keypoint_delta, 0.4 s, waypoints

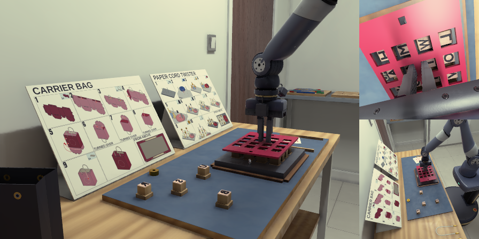R 256 255 924, 1 100 0, 84 -1 -54, 12. Base. Camera 337, 0 20 98, 100 1 0

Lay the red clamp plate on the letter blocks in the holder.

R501502499508501492488501505 B500500500
